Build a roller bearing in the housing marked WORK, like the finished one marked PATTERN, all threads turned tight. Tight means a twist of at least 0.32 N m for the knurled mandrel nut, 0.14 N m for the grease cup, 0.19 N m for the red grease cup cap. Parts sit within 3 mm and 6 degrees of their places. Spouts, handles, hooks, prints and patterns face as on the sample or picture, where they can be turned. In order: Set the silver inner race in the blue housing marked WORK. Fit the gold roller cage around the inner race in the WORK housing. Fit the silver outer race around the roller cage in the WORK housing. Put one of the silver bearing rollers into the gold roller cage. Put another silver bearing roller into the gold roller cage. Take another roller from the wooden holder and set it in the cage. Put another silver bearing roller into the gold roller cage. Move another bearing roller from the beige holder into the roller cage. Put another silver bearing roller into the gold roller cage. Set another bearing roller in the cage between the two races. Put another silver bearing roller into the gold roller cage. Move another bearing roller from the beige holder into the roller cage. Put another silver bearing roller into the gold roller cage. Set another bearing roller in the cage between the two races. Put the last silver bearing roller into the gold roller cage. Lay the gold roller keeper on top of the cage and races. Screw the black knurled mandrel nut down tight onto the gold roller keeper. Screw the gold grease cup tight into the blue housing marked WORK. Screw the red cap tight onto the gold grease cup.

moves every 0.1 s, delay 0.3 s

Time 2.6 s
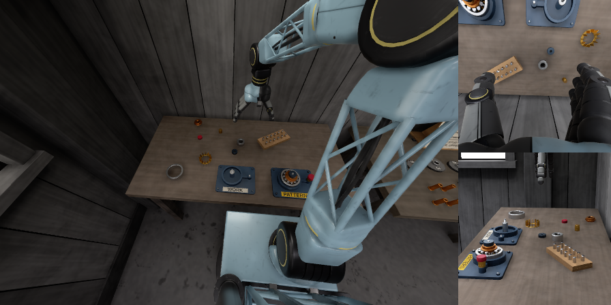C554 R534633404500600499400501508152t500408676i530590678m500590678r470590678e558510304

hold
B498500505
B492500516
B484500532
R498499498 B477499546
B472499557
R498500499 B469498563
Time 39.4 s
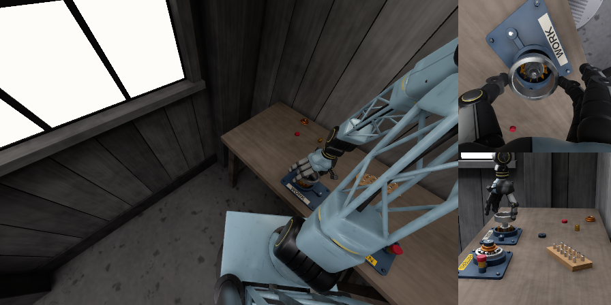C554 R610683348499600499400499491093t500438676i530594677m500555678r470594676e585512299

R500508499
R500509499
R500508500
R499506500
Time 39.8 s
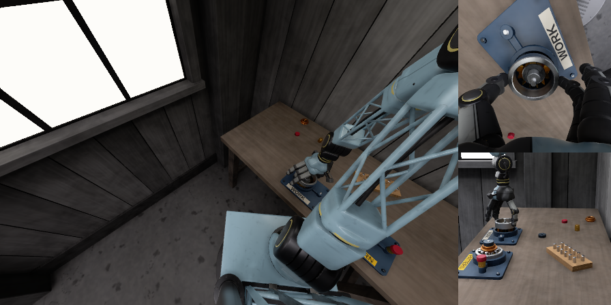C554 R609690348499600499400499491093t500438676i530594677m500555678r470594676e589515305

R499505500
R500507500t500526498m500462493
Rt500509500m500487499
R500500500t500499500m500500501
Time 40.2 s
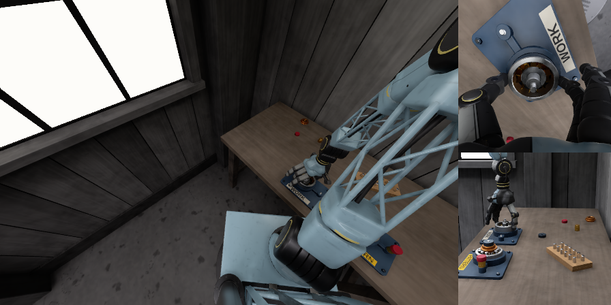C554 R609694348499600499400499491093t500438676i530594677m500555678r470594676e591517309

hold
Rt500499500m500500501
R500499500500500500500m500499500
R500498500t500497501i500504498m500503500r500504498
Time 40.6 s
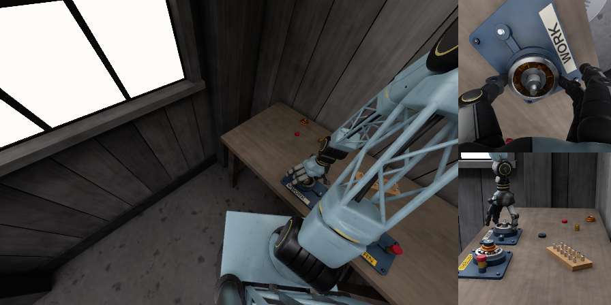C554 R609696348499600499400499491096t500437676i530594677m500556678r470594676e593518310

R500491500t500495501m500504500
R500484500m500504499
R500481500500500499500t500496500i500512493m500505500r500511494
R500483500t500497499i500518489m500506499r500518490
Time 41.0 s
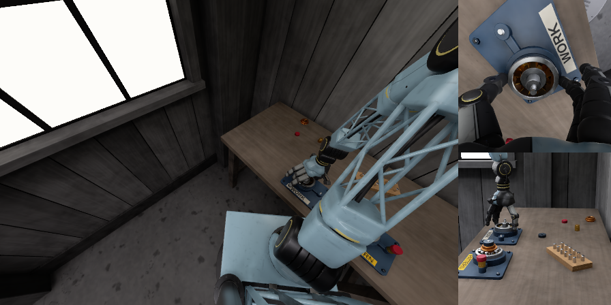C554 R609695348499600499400499491100t500435676i530595676m500558679r470595676e593518310

R500489501i500519488m500505500
Ri500516489r500516489
Rt500500499i500510492
Rt500493500i500507494m500498500r500509493
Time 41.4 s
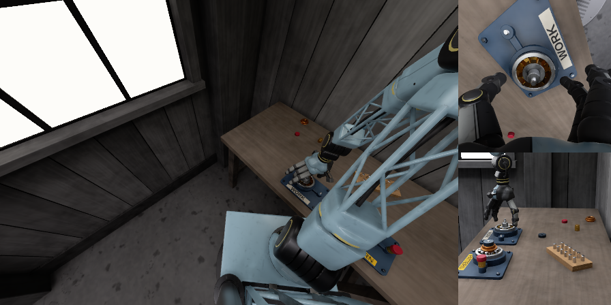C554 R610688348500600499400500491110t500430677i530606670m500564678r470606670e588514304

Rt500497500m500494500
Rt500502500m500491500
Rt500508500m500489500
Rt500511500m500489500
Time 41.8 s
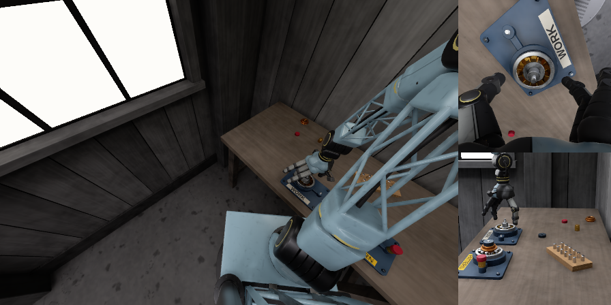C554 R610687348500600499400500491116t500428676i530622659m500566678r470622659e588514303

Rt500511500m500489500
Rt500510500m500489497
Rt500509500m500495500
Rt500509500m500496497
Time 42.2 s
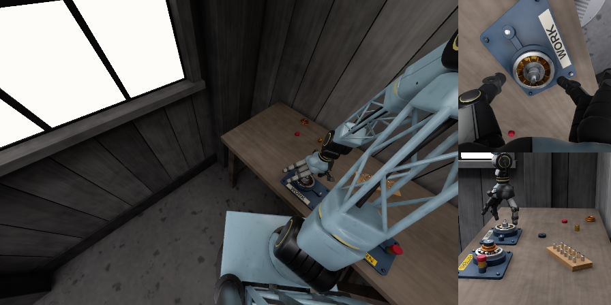C554 R610687348500600499400500491103t500430676i530624657m500557678r470625657e588514303

Rt500509500
Rt500509500
Rt500509496
Rt500506499i500498502m500490498r500498502
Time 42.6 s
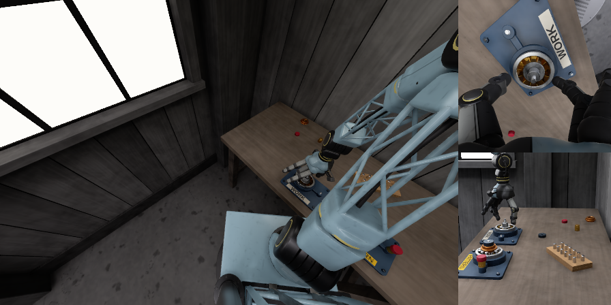C554 R610687348500600499400500491081t500442676i530624657m500546677r470625657e588514303

Rt500500501i500501500m500501500r500500499
Rt500501499m500502500r500500499
Rt500502498m500505501r500501499
hold
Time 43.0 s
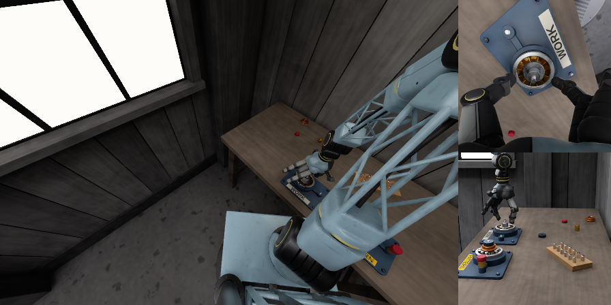C554 R610687348500600499400500491067t500452674i530624657m500542674r470624657e588514303

Rt500501498
hold
R500501500
R500506500
R500511500
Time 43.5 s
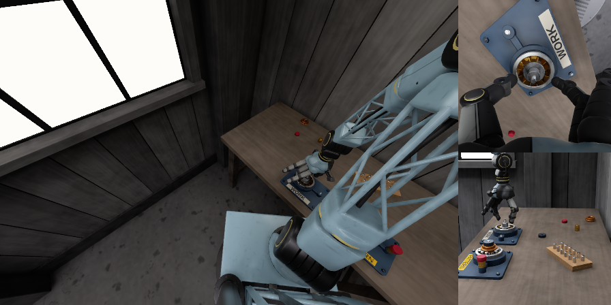C554 R610687348500600499400500491067t500454673i530624658m500544675r470625657e588514303

R500513500
R500512500
R500510500
R500508500
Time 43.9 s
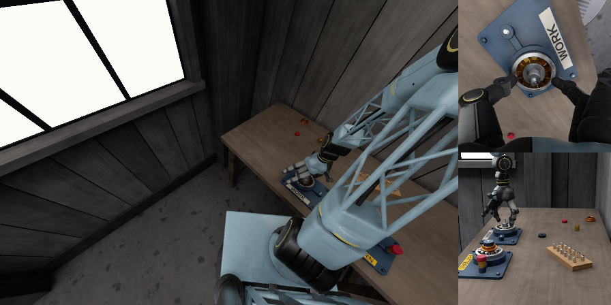C554 R610691348500600499400500491067t500453672i530624658m500544675r470625657e589515305

R500509499
R500511499t500501500
Rt500502500
Rt500503500m500500503
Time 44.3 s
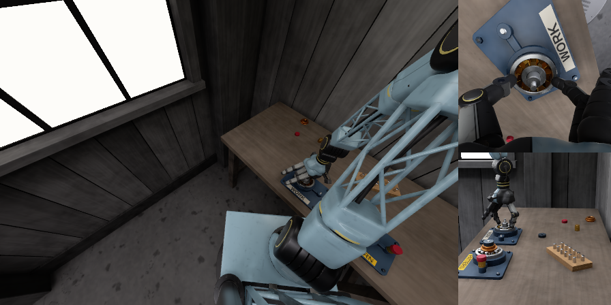C554 R610694349499600499400499490068t500452672i530624658m500544673r470625657e592517309

Rm500500504
hold
R500508499t500504501m500500505
R500501499e490499505
R501491499e485494496
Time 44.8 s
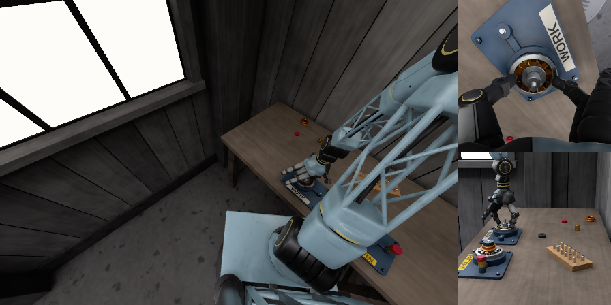C554 R610694349499600499400498491069t500452672i530624658m500544672r470625657e593517309

R504477500500499498500t500504500m500501503
R512465501500497498500t500502497m500499498
R527466502500495499500t500504492m500495492
R540475504500494500500t500506487m500492486
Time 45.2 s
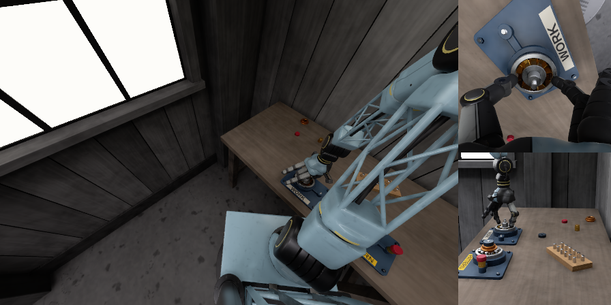C554 R610691348499600499400499491066t500455673i530624658m500545677r470625657e591516307

R550486505499493500500t500508488m500491486
R552494505499493500500t500508492m500491491
R552501505500493500500m500490496
R552505505500493499500t500503498m500490498
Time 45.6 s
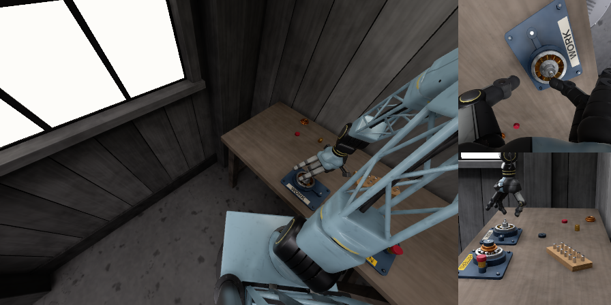C554 R623678350500600499401499483053t500461664i530624658m500537667r470625657e588512296

R552506505500493499500t500502500m500494499
R551506506500493499500t500504501m500495499
R552506505500493499500t500506501m500495500
R552506504500493499500
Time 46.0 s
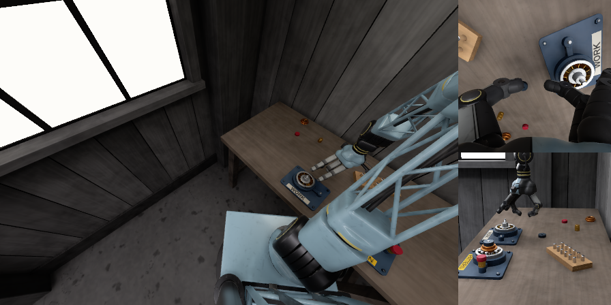C554 R645679352499600499404499472034t500468656i530624658m500526660r470625657e600516298

R552506505501493499500t500504500
R551506505501493499500t500503500
R551508505500492499500t500503500
R548512505500493499500t500499500m500499500e540526493
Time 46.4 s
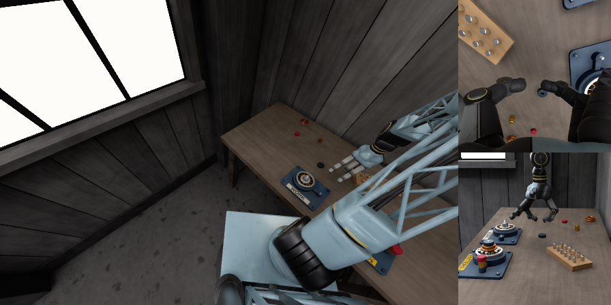C554 R668681354499600498408499462024t500473658i530624658m500521660r470625657e614523300

R541519504500494500500t500502499i500499501m500494498r500497502e541528489
R532524502501496499500t500501500i500501499m500500501r500501500e536527491
R517524502501498499500t500502499i500500499m500498499r500501500e526521494
R506519501t500502500i500501499m500503501e515514498
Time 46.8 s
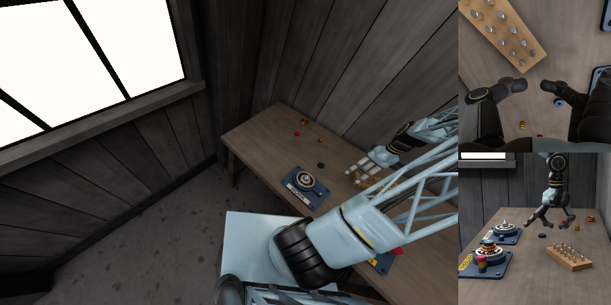C554 R689686356499600498412499452021t500475658i530624658m500520660r470625657e630533299

R500511500i500503497e506506500
hold
Rr500501499
Rr500502498
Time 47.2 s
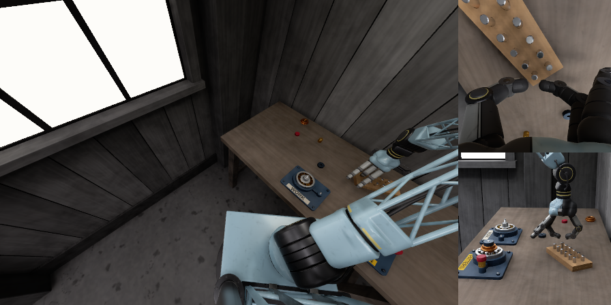C554 R696695357499600499414499449018t500476657i530621660m500518659r470625656e642543296

R500501500
R500506499i500503497
R500511498
R499513499
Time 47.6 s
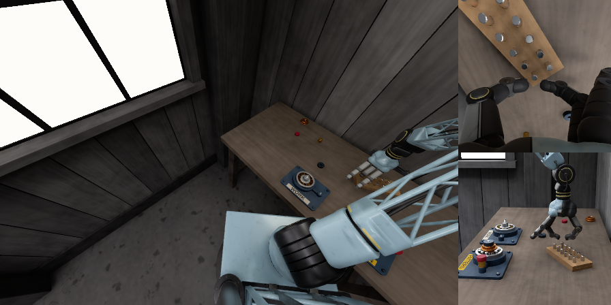C554 R696696357500600499414499449019t500477658i530623659m500520660r470623659e642543296

R499511500
R500507500
hold
hold
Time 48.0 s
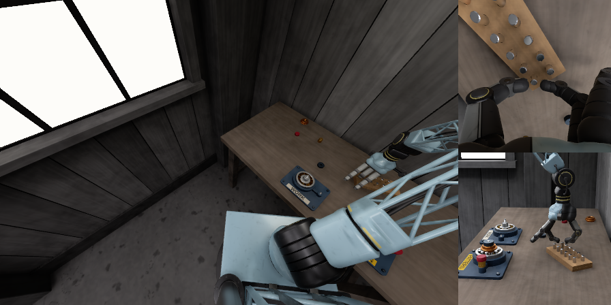C554 R696700357500600499414499449019t500477657i530622659m500520660r470623659e644545297

Rt500502500i500502498m500498500r500502498
Rt500505500m500495500
hold
Rt500504500i500503497m500495500
Rt500503500m500495500
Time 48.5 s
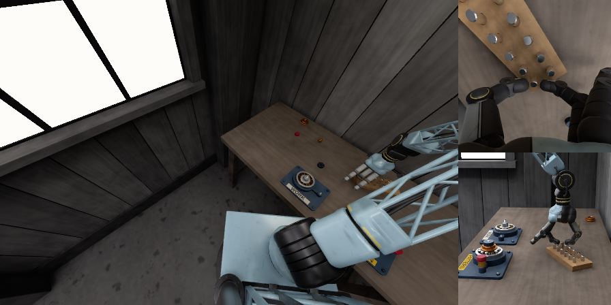C554 R696701357500600499414499449018t500478657i530622660m500519660r470622659e645546298

Rt500499500m500498499
Rt500502498i500502499m500495497r500500499
Rt500505496i500498502m500491494r500496503
R500499500t500506496i500493505m500490494r500493506
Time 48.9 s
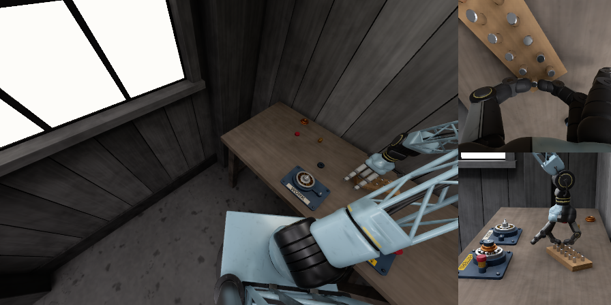C554 R696701357500600499414499449009t500482658i530621661m500515661r470622660e645546298

R499492500t500507497i500492506m500490495r500494505
R499483500i500492506r500495503
R498476500i500492505r500495503
R494473500500501500500i500492505r500497502
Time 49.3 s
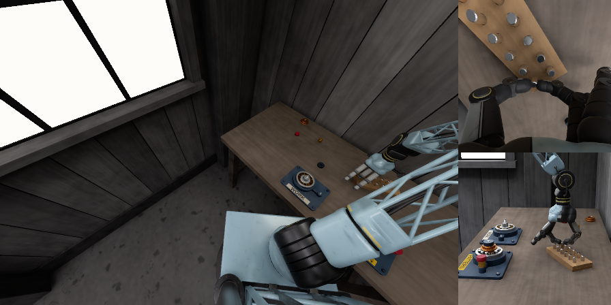C554 R696701357500600499414499449007t500482657i530617664m500513659r470614666e644546298

R482471500500504500500i500492505
R469471500500507500500i500492505m500490495
R457477500500509500500i500492504r500503498
R451486500500510500500
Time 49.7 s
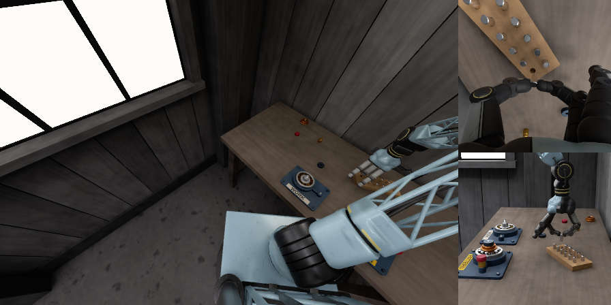C554 R694691357500600499413500450007t500483657i530607670m500513659r470605673e640541295

R449492500500510501500
R448494500500510501500i500496502
R447495499499511501500
R447495500499511501500
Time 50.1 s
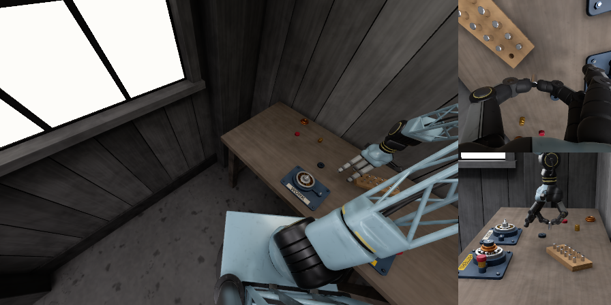C554 R678682357501600500408501461007t500483657i530599675m500513659r470605672e627529294

R447495500500511501500
R448495500500511501500
R448495500500510501500
R447495500500510501500
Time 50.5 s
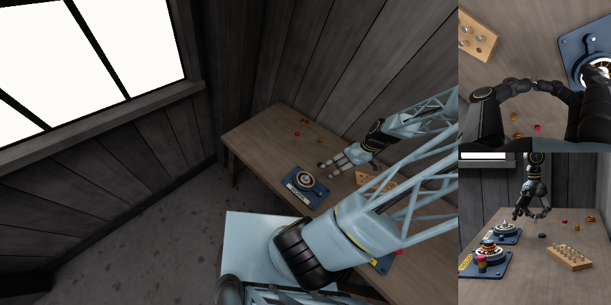C554 R653680356500600499402500479007t500483657i530595676m500513659r470605672e613521296

R447498499500511501500
R449503500500510500500
R458513500499508501500
R469522500500506501500
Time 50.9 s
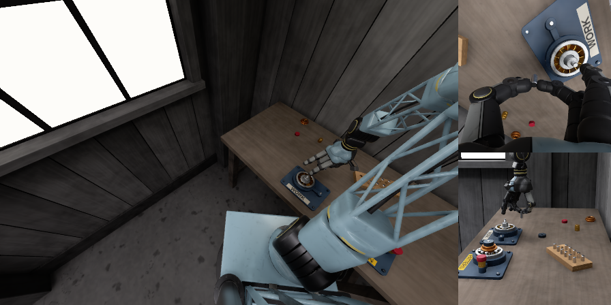C554 R630678356500600499400500495007t500483657i530595676m500513659r470605672e599515296

R483525500500504501500
R493520501
R498511500
hold
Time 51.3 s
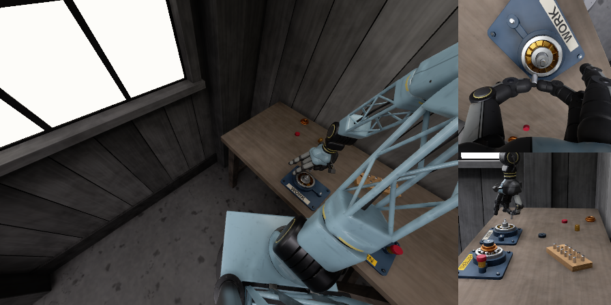C554 R613684356500600499400501506007t500483657i530595676m500513659r470605672e592514300

hold
hold
R502504500
R502508500
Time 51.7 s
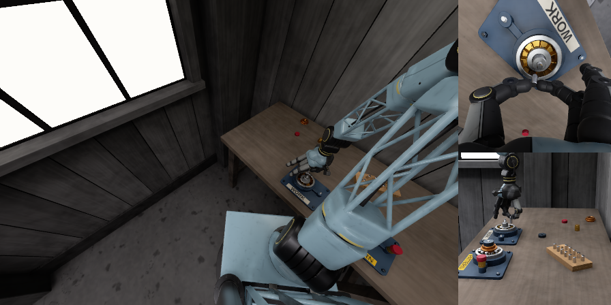C554 R613688356500600499400500507007t500483657i530595676m500513659r470605672e594517305

R501510500
R501509500
R500508500
R500509500
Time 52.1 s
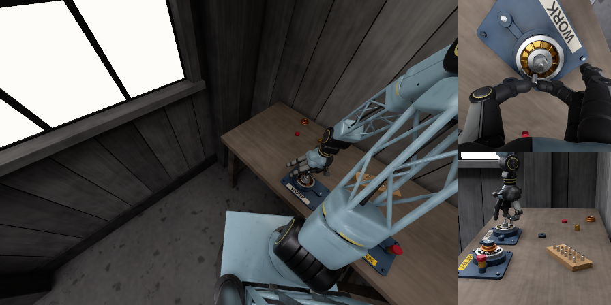C554 R613691356500600499400500507007t500483657i530595676m500513659r470605672e595517306

R500509500
R500508500t500505498m500492497r500502499
R499505500t500502499m500497499r500501500
Rt500499500m500500499
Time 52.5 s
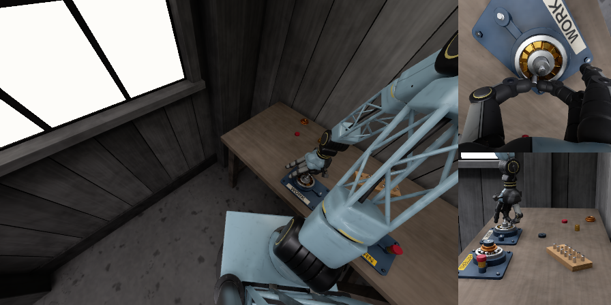C554 R613695356500600499400500507007t500483657i530595676m500513659r470605672e597520310

R500500500m500501500
Rm500501499
Rt500499500
Rt500497500i500502499m500503500r500502499
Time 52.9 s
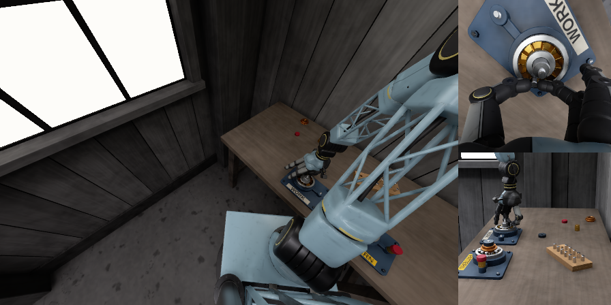C554 R613696356500600499400500507009t500482657i530595676m500514660r470605672e598521312

Rt500495500m500504500
Rt500496500i500508496r500506496
Rt500498500i500517490r500509493
Ri500519488r500512491
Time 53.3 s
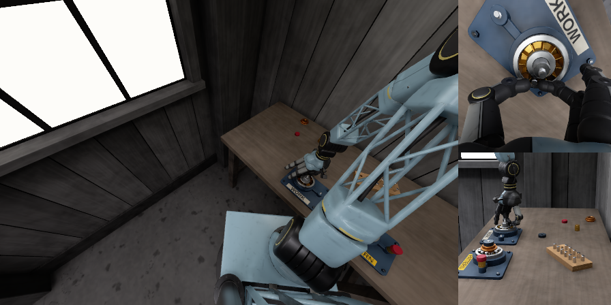C554 R613696356500600499400500507012t500481657i530595676m500516659r470605672e598521312

Ri500516489m500501500r500510492
Ri500513491r500508493
Ri500509493r500505496
Ri500506495r500505496
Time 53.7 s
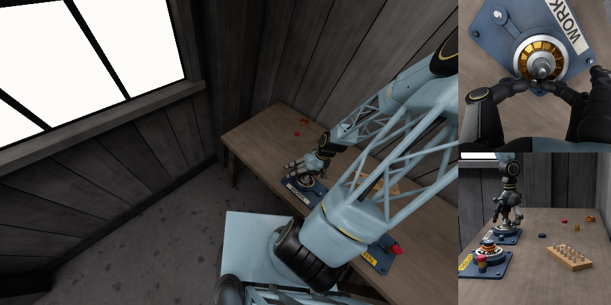C554 R613696356500600499400500507019t500477657i530612666m500519660r470613667e598521312

R500498500
R500490500r500505496
R502480499i500501499r500505496
R510470498500504500500r500505496
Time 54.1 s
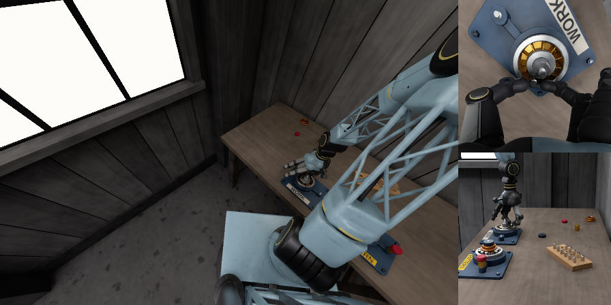C554 R613696356500600499400500507019t500477657i530623658m500520660r470617664e598521312

R522466497500509500500r500504496
R537474495500514500500r500503497
R549486494500518500500
R555497493499521500500
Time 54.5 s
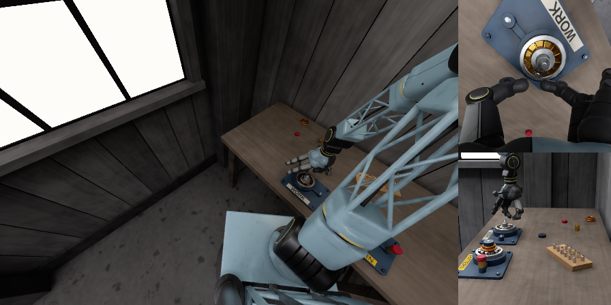C554 R616686356500600499401500511019t500477657i530624657m500520660r470622659e596517305

R556503493499522500500
R555505493500521500500e521511507
R555506492500521499500
R555507493500521499500
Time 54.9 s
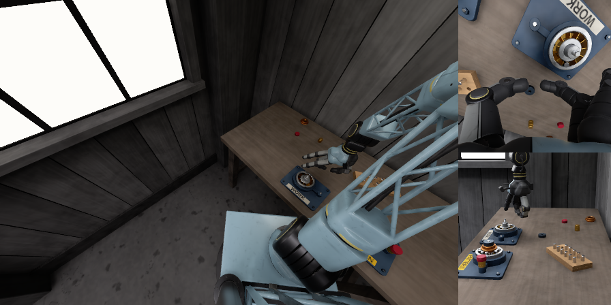C554 R637681353500600499407500538019t500477657i530624657m500520660r470624657e599516299

R556507493500521499500
R556506492500521499500
R555506493500520499500
R554506493500520499500
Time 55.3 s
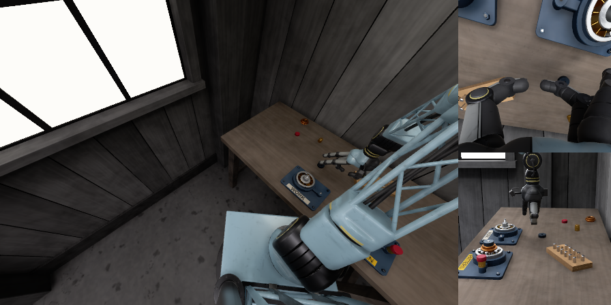C554 R661684350499600499424500565019t500477657i530624657m500520660r470624657e609521302

R554507493500520499500
R550510493500518499500
R542514495500513499500
R527517497500507499500
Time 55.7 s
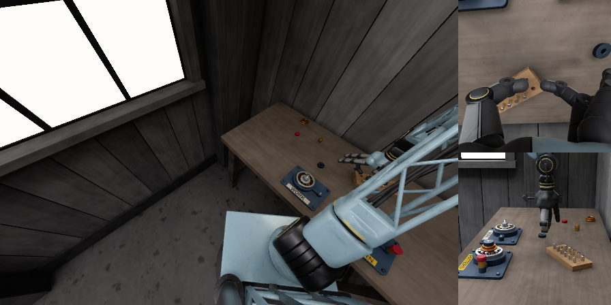C554 R685687347499600499448501585019t500477657i530624657m500520660r470624657e621529304

R512517499501503499500
R503511499
hold
hold
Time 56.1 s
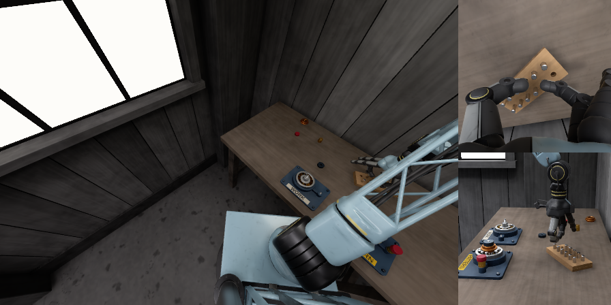C554 R700693345499600498463501593019t500477657i530624657m500520660r470624657e631538307

hold
hold
R499507501
R498513502
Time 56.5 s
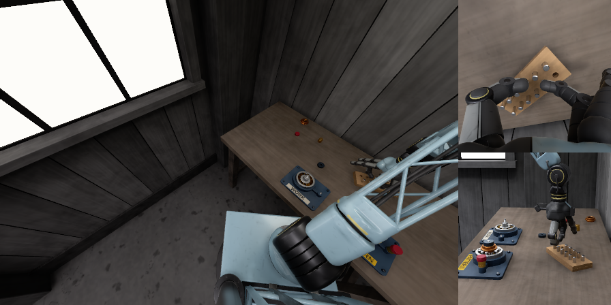C554 R701695345500600499463501593019t500477657i530624657m500520660r470624657e633539307

R499514502
R500511501
R500506500
R500503500
